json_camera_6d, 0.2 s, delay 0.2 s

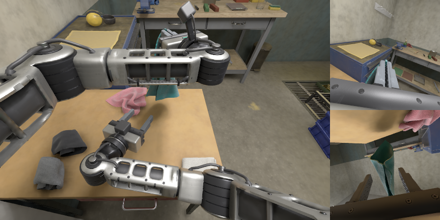R -83 21 501, 39 -57 72, -92 -29 26, 63. L 4 -220 428, -42 -64 64, 91 -31 28, 3. Base. Head 0 49. Camera 1347, 0 -66 -75
{"right": {"position": [-0.083, 0.021, 0.501], "rotation": [-0.060, 0.767, 0.639, -0.920, -0.290, 0.262], "gripper": 0.063}, "left": {"position": [0.004, -0.220, 0.428], "rotation": [-0.023, -0.699, -0.715, 0.908, -0.315, 0.278], "gripper": 0.003}, "base": [0.000, 0.000, 0.000], "head": [-0.001, 0.851]}

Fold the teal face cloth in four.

{"right": {"position": [-0.078, 0.016, 0.507], "rotation": [-0.064, 0.759, 0.648, -0.908, -0.314, 0.278], "gripper": 0.059}, "left": {"position": [0.008, -0.223, 0.427], "rotation": [-0.088, -0.793, -0.602, 0.908, -0.313, 0.280], "gripper": 0.005}, "base": [0.000, 0.000, 0.000], "head": [-0.003, 0.853]}
